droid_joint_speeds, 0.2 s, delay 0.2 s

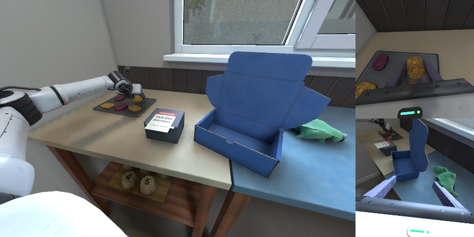R joints 77 49 -28 89 -78 94 -21, 530 -209 226, 35 71 -61, 90 -44 0, 128. L joints 107 79 -107 80 -122 49 47, 601 665 48, 67 42 -61, 54 -84 0, 59. Torso joints 279. Base. Head 34 33. Camera 144 51 351, 69 48 -54, 57 -82 0

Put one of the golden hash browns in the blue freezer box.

[-0.01, 0.00, 0.00, 0.00, 0.00, -0.01, -0.01, 0.00, 0.04, -0.07, 0.09, 0.66, -0.15, 0.39, 0.37, 0.58, 0.004, 0.000, 0.000, 0.00, 0.00, 0.00]
